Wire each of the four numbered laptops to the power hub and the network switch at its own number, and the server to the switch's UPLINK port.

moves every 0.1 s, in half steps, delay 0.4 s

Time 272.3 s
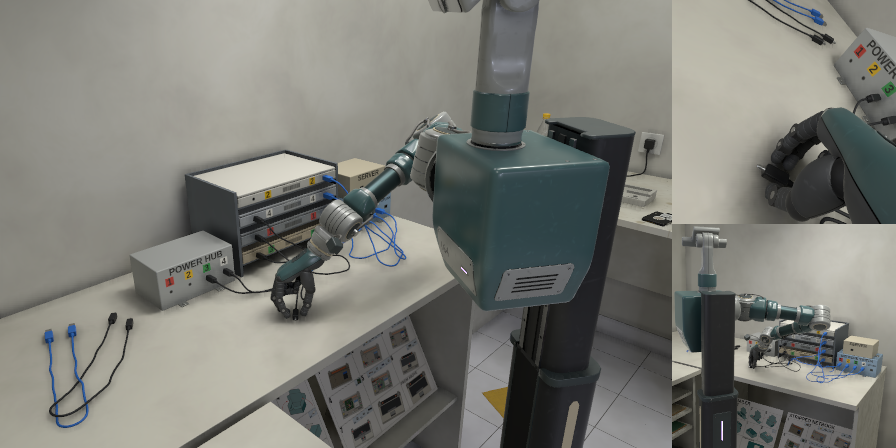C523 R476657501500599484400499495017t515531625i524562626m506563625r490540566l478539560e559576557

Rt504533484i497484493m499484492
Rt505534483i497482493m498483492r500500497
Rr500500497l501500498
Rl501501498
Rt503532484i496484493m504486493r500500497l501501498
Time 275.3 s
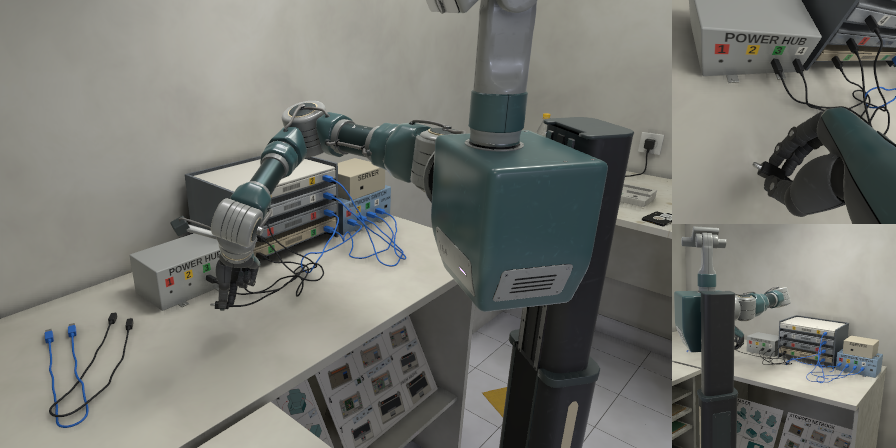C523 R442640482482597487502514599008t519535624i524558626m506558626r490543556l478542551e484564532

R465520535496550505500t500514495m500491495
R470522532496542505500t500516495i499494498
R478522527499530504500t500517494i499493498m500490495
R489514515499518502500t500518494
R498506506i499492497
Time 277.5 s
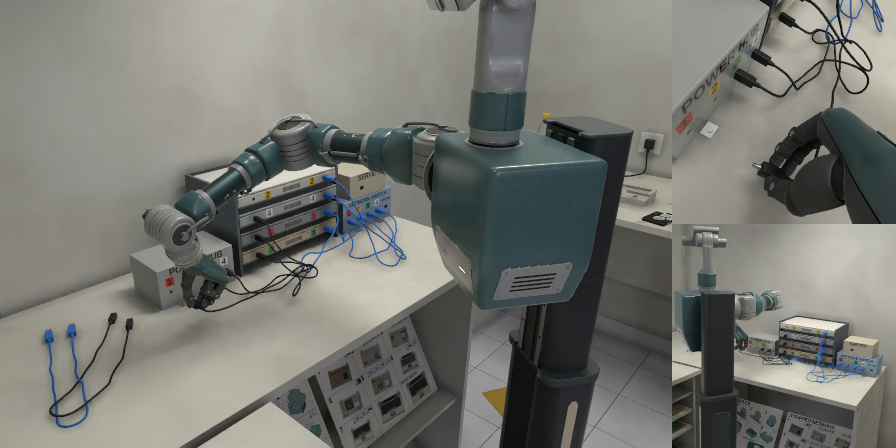C523 R425648495473596500567519572008t519535624i524558626m506558626r490543556l478542551e478570525

R497510495513454492500t499516495i499494498
R497510497513458494500t499516494
R499516496509468497500t499514495i499495498
R501522498507478498500t499511497i499496499m499492497
R503522499503488499500
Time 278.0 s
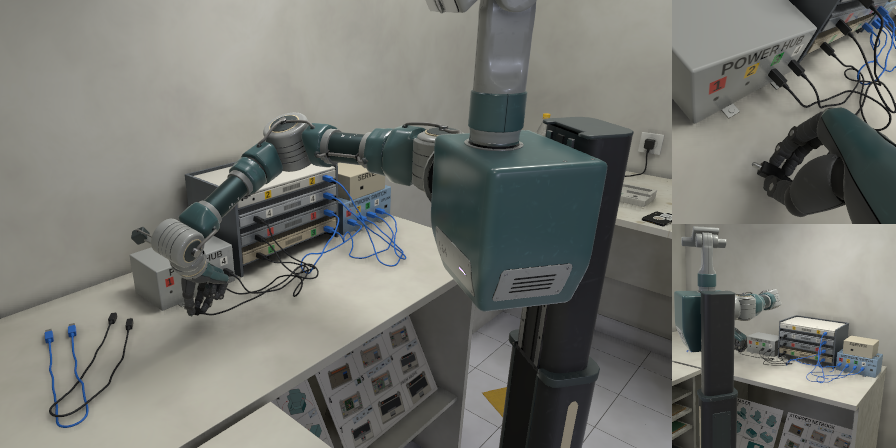C523 R425651493481598500534506594008t520535624i524558625m506558625r490543556l478542551e476569523

R503520499
R503514499
R503508499
hold
R503500499
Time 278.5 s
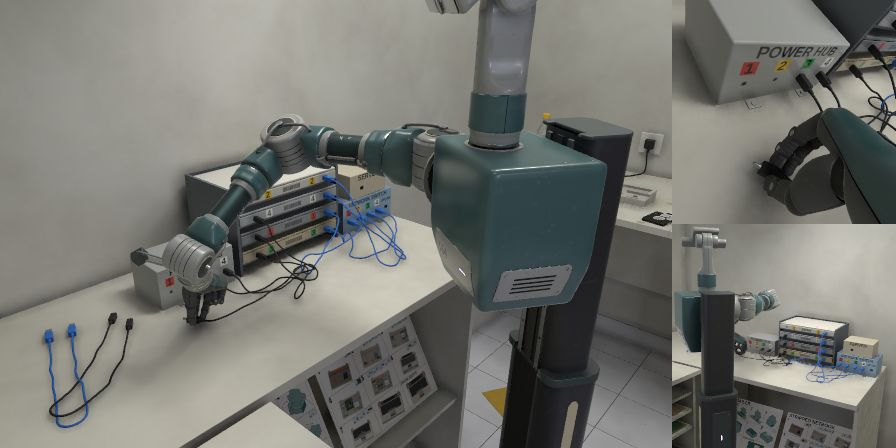C523 R424656493484599502512500599008t520535624i524559626m505558626r490543556l478542551e475570521

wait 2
Rt499509497i500497499m500495497
R501498498t500503499i500499500m500498499
Rt500499500i500501500m500501500
Rt500499500i500501500m500501500
Rt500498500i500502500m500502500
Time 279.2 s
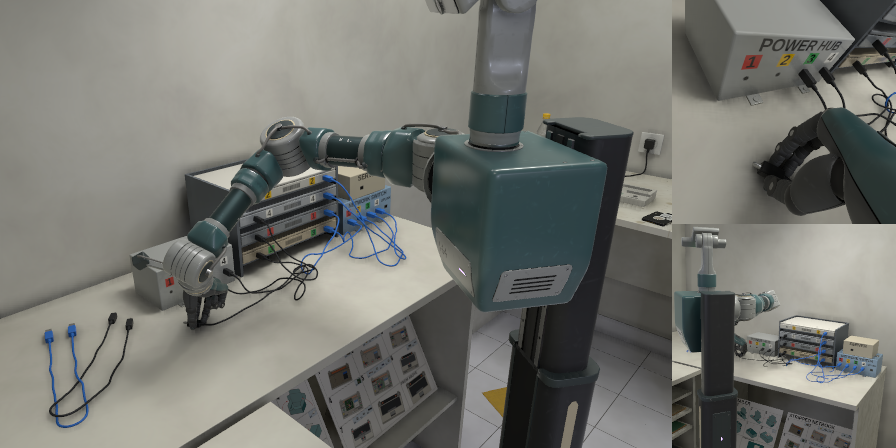C523 R424658493484599502512500599008t520535625i524559626m505558626r490543556l478542551e475571521

Rt500498500i500503500m500502500
R504498499t499494500i500506500m500506500r500499501l500499501
Rt498494500i500506500m500508500r500499502
Rt497496500m501507499r500498506l501498505
Rt497499500m501502500r500499504l500499503
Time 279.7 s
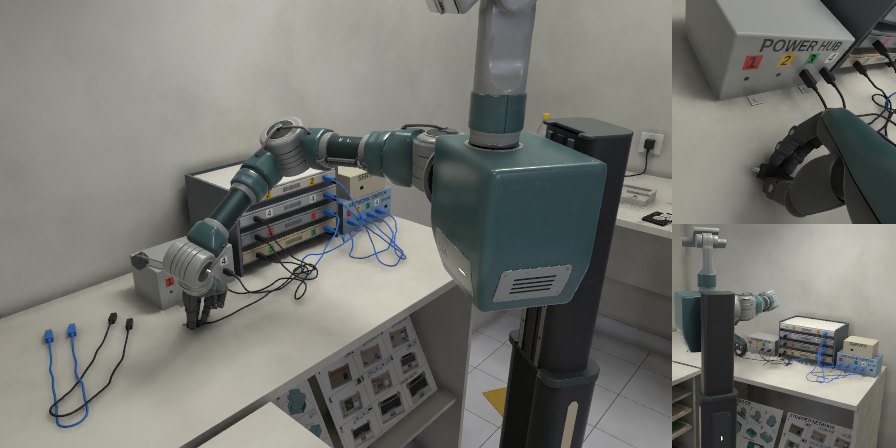C523 R424658493484599502512500599013t520533625i524561626m505560626r490543556l478542551e475571521

Rm501499500r500499507l501499506
Rt498500500r500499505
Rl501499504
Rl500500502
Rr500500501
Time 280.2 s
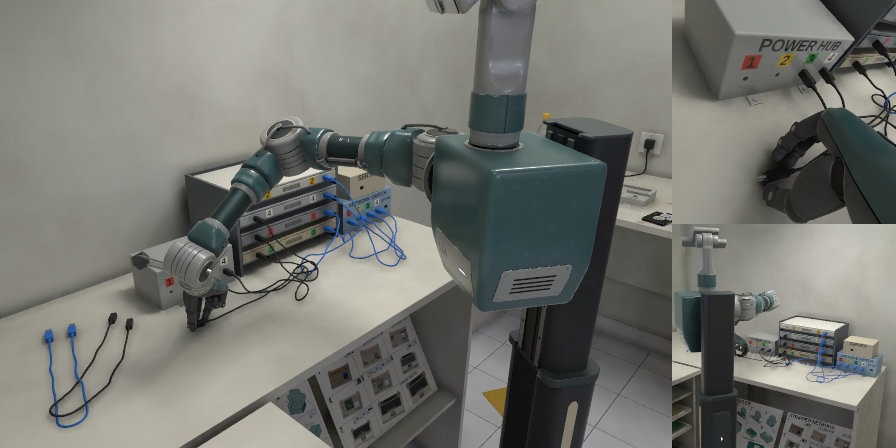C523 R425658493484599502512500599026t517527625i524567626m506568626r490541561l478540555e475571521

hold
R503500499500496500500
R503500499500478500500
R502500501500456500500
R501500503500436500500
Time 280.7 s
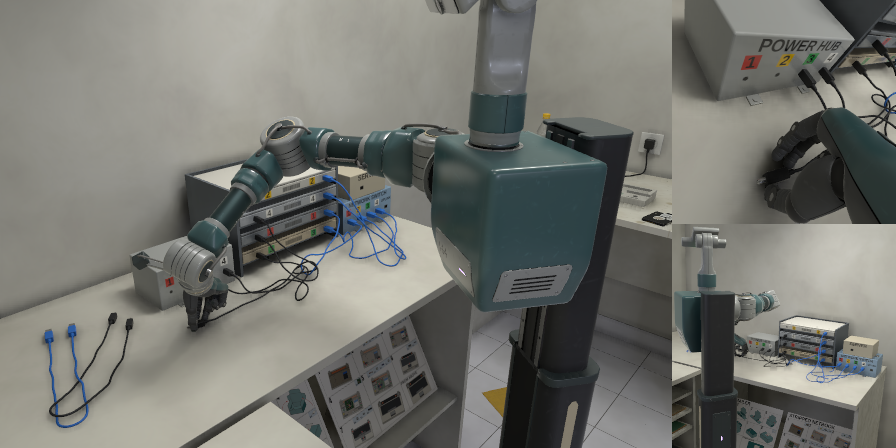C523 R424658493484599502512500599025t515527625i524567626m506567626r490540566l478539559e475571521

R501500503500424500500
R504500501500432500500m500501500
R504500501500446500500e529488533
R503500499500470500500
R501500498499490502500
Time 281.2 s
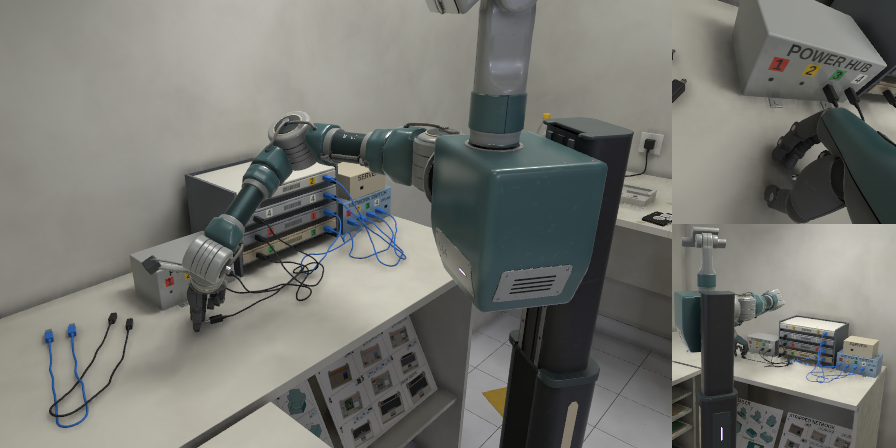C523 R424658493485599496475500597024t515527625i524567626m506566625r490540566l478539559e478569526

hold
R503500499500500500500
Rm500502501
hold
R508500501500504500500
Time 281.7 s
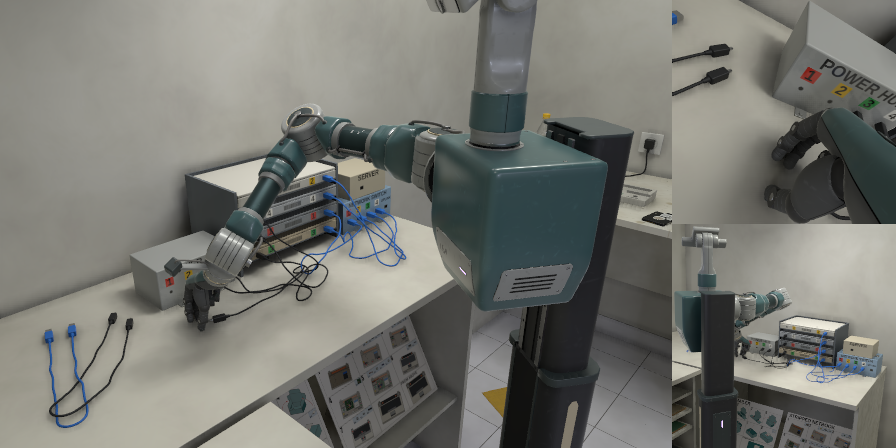C523 R425658493487599491445500583024t515527625i524567626m506566625r490540566l478539559e485567533

R513500504500510500500
R516500508500512500500
R518498508500514500500
R516498508500514500500
R515498505500510500500
R515498505500506500500
R517500506
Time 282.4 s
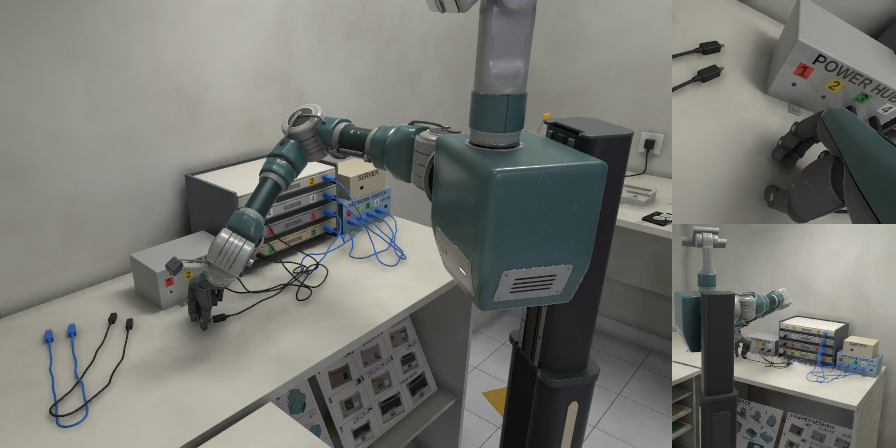C523 R427658494487599492449500586025t515527625i524567626m506567625r490540566l478539559e485567534

R519500506
R519500506m500499500
R517500506
R516500508
R517502506
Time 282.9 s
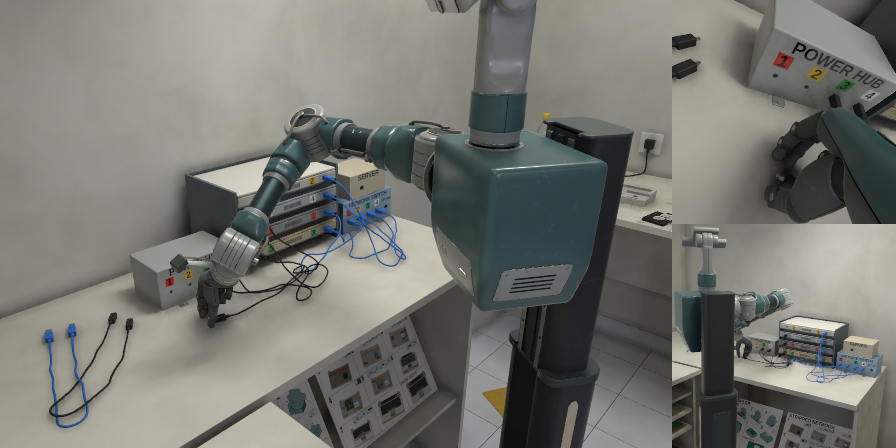C523 R430658496486599493456500590025t515527625i524567626m506568626r490540566l478539559e487567535

R517502506
hold
hold
hold
Rt500506500i500493500m500496501
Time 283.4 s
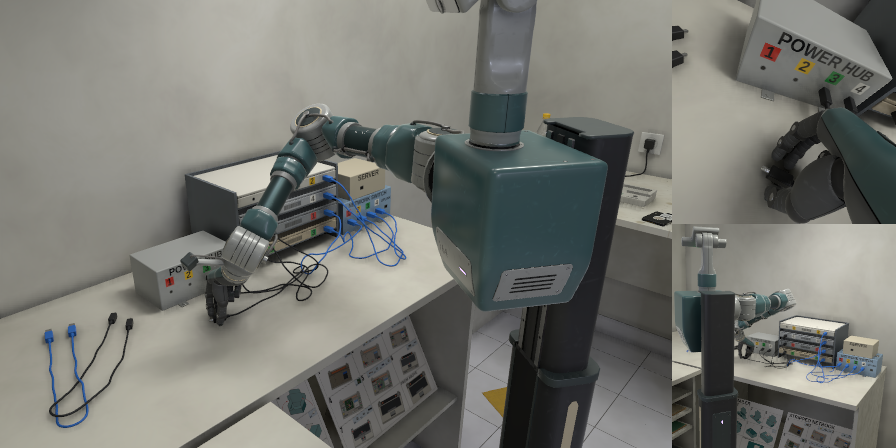C523 R435658498486599493456500590024t515527625i524567626m506566625r490540566l478539559e490567538

R501502498497500501500
Ri500493499m500495500
Ri500497499m500498500
R503502497500498500500t500506498i499496499m500497499r500500499
R503502497t501513496i499493498m500495498r500500497l501500498
Rt502520493i498490497m499492497
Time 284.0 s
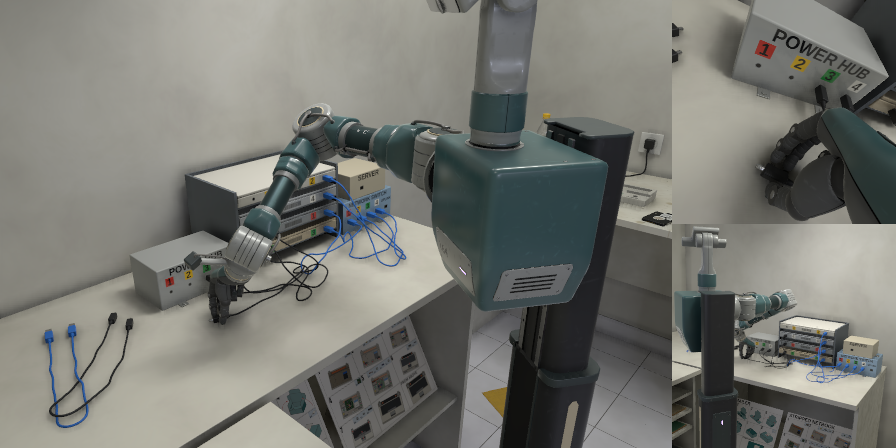C523 R436658499486599493456500590017t515531625i524562626m506563625r490540566l478539559e491567539

Ri498490496r500500497l501500497
Rm499492497r500500497
Ri498490497l501500498
R503498497500502500500t503521492i498488496m500491496r500500497l500500498
R503486497498506499500t505532484i497482493m500485493l500500498
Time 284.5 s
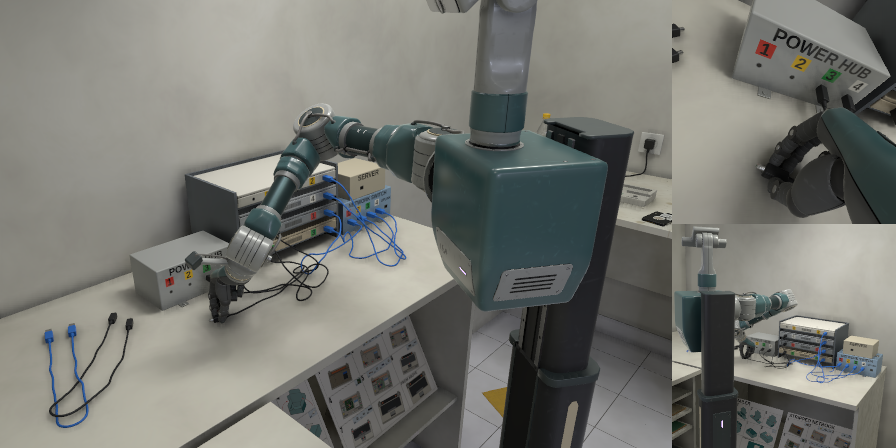C523 R436658499485599492456500590009t515536624i524558625m506560624r490540564l479540558e491568539

R501468496498514499500t504530486i497483493m500486494r500500497l500500498
R499458497496528499500t503522491i498488495m499490496r500501497l500501498
R497456495494540500500t503520492m498491496l500501498
R498458493492548499500t503519493i498489496l500501498
R499460491492550499500r499501499
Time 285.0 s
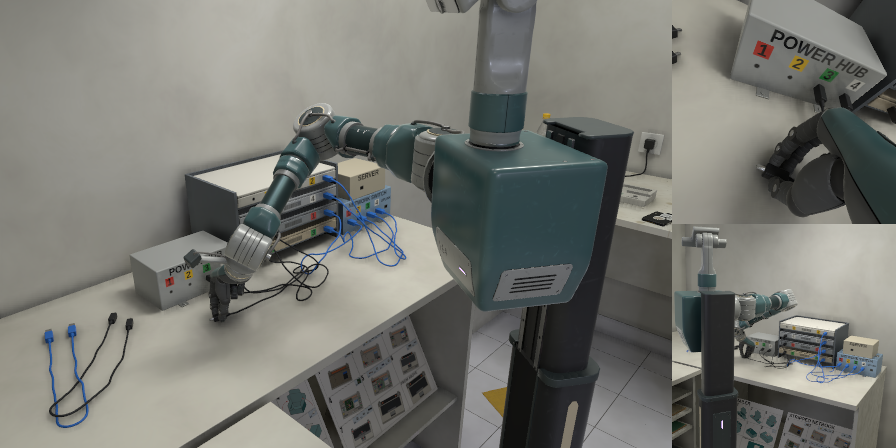C523 R436656499486599492459501591007t515536624i524558625m507559624r490540560l479540554e491567539

R497464491491550501500t503521492l500501499
R496468488493552502500t503522491i497488495m499490495r500501499l500501499
R491474484493552502500t503515495i498491497m500493497r500501499
R485480480492552504500
R481492481492552504500m500493497r500501499
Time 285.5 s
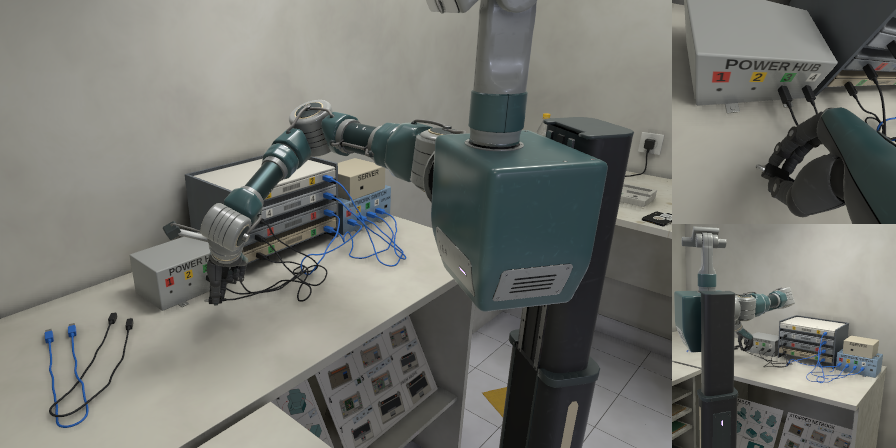C523 R435646498483598492498508600008t515536624i524558625m506559625r490541557l478541552e488565537

R478506484494550504500
R477520492494548506500
R477526499494542506500
R484524505496532505500
R489518507499522504500
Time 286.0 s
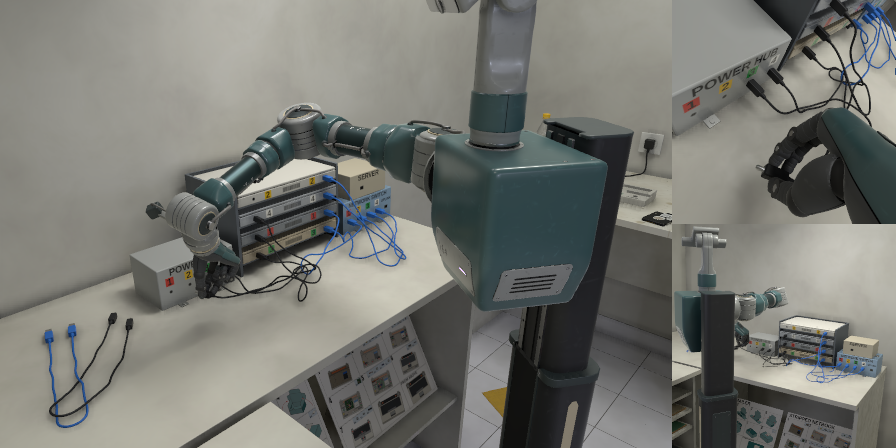C523 R430641494476597495545515588008t515535624i524558625m507559625r490542556l478542551e482565530

R494510504499512502500
hold
hold
hold
Rt503519493i497489496m499492496
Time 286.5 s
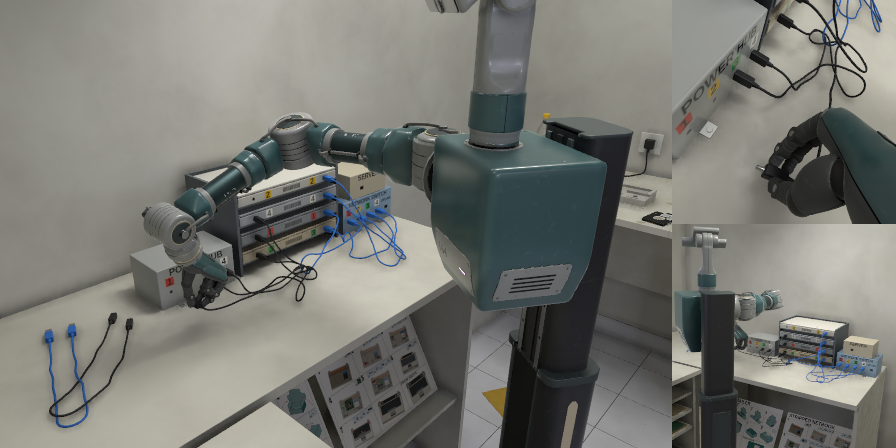C523 R425647495472596500569520570008t515535624i524558625m507559625r490543556l478542551e478569525

Rt504520492i497489495m499491496
Rt504522492i497487495m499489496
hold
hold
hold
R492502510500502500500
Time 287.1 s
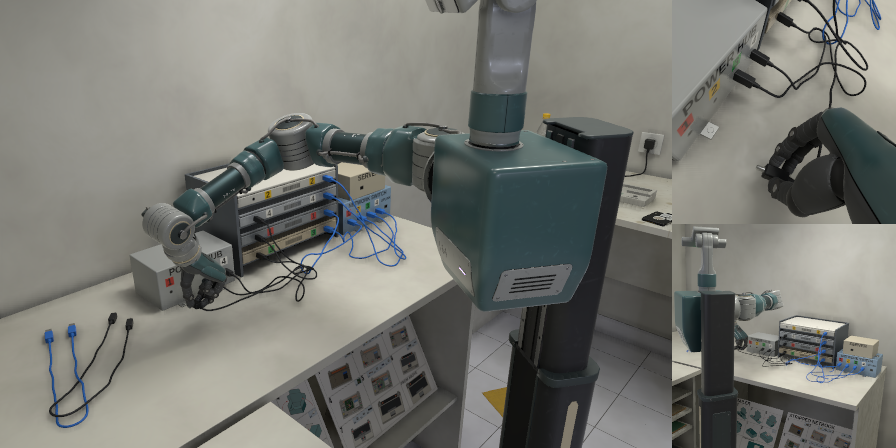C523 R424647495472596500569520569008t515536624i523557625m506559625r490543556l478542551e478569525

R480506523499506502500
R468510533499508502500
R461510540500508500500
R464508539500506500500
R470506532499504502500
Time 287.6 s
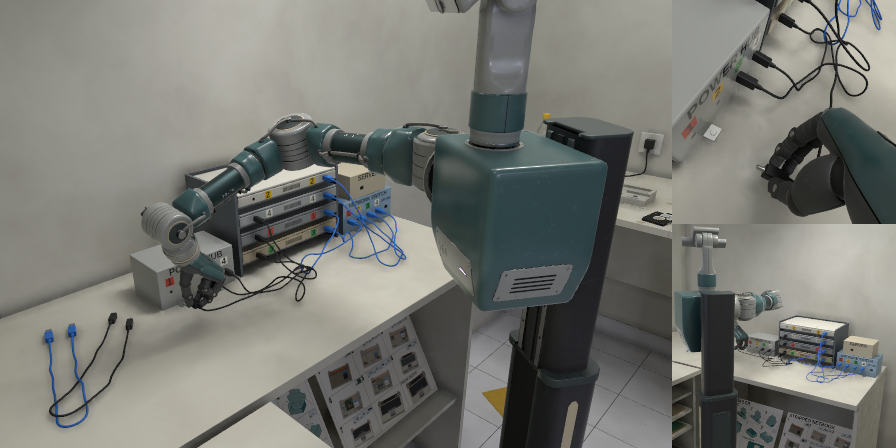C523 R423648497472596500570520569008t515535624i523557625m506559625r490543556l478542551e478569525

R477502524
R486500516502502501500
R491498508
R494498504
R497498503
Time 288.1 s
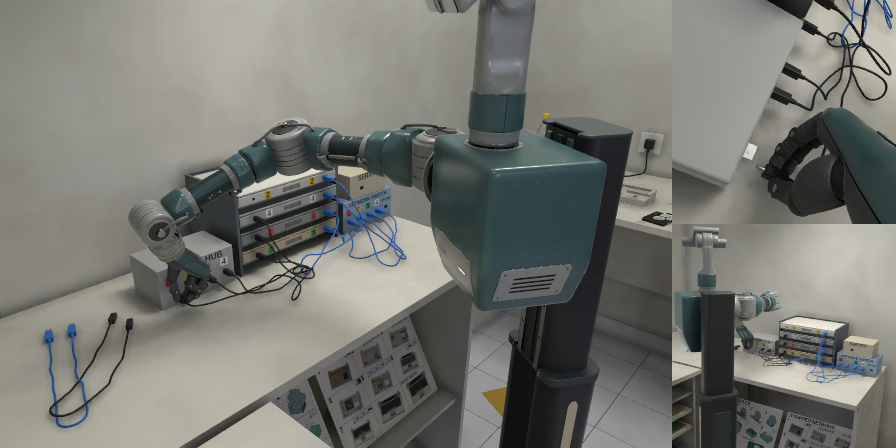C523 R413650507471596501574521564008t515535624i523557625m506559625r490543556l478542551e476571523

R499498504
R499498504
R497498503
R497498503
Rt505525490i498486494m500488494
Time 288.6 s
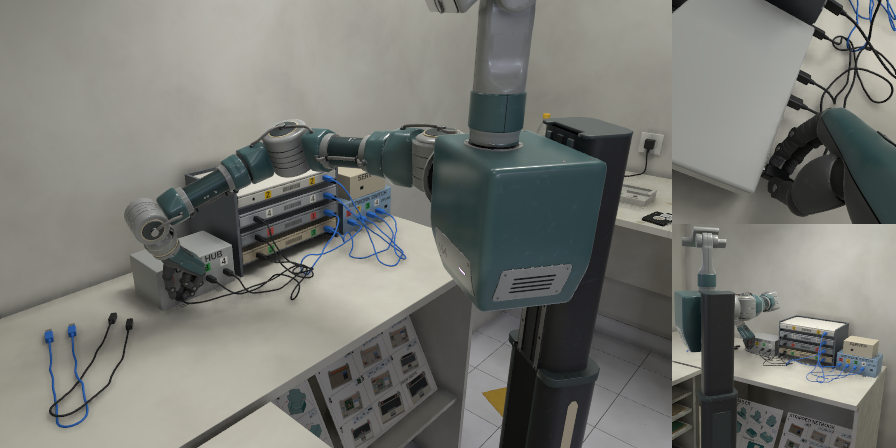C523 R411650509472596502574520564008t515535624i523557625m506558625r490543556l478542551e475572522

R499500502t505528488i497485494m499487493
Rt506531486i497483493m499485492
hold
R502498501
Rt507536482i495481491m499483491
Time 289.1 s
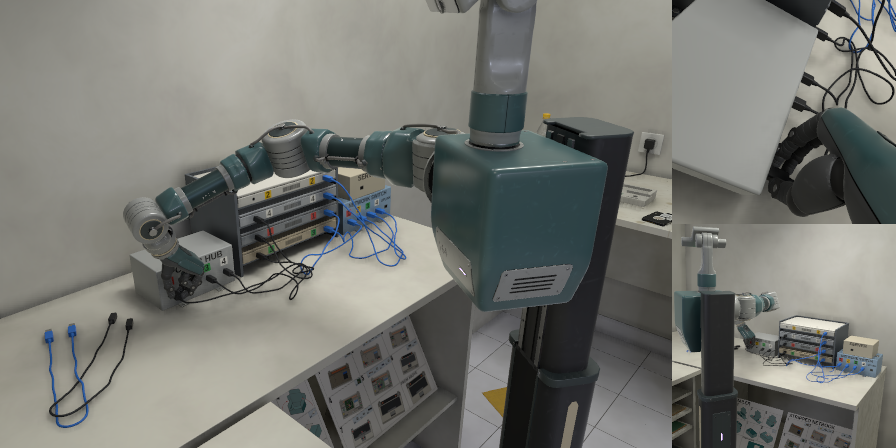C523 R410650510472596502574520564007t514535624i524557625m507558625r490543556l478542551e475572521

R497498503t509545472i494476487m499478486
R497496503499500502500t510546471i495475487
R497498503t511547470i499473486m502478487
R493498508
R490498509
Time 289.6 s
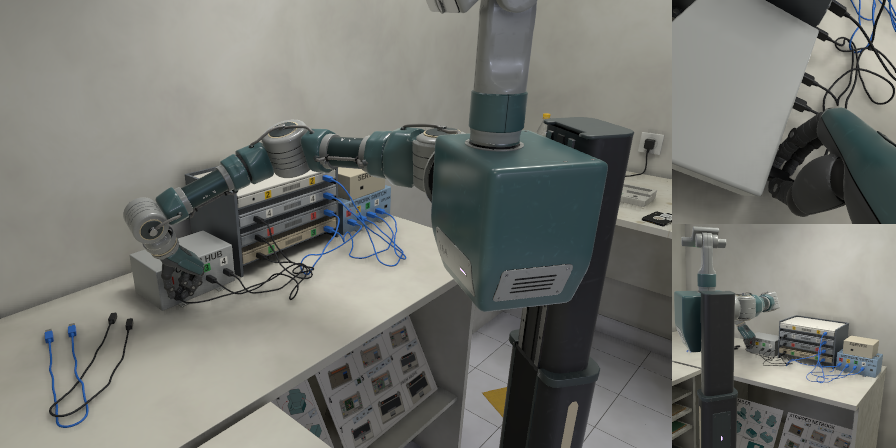C523 R409650510471596502574521564007t513535624i520557625m503558625r490543556l478542551e475572521

R489496507501502503500m499477486
R489496507
R489498509
R489498509
R489498509t509547470i495474487m498477487
